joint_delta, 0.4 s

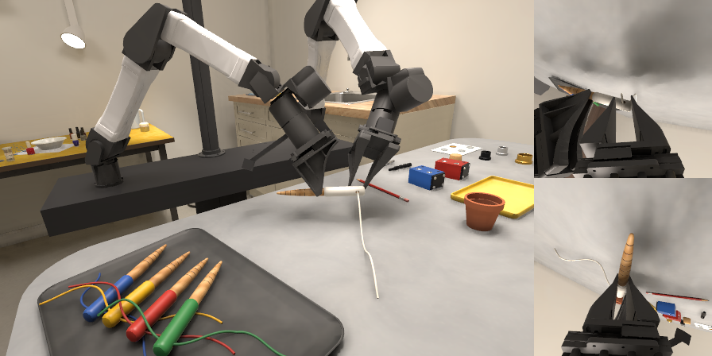R joints 53 38 84 21 101 -9, 411 97 66, 50 34 -79, -78 57 -25, 15. L joints 5 19 114 20 54 -20, 440 180 69, 31 -62 -72, 62 71 -34, 26. Camera 899 -231 312, -86 38 -34, 43 90 -6

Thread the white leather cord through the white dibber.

R500500500500500500495 L502500505492501504474
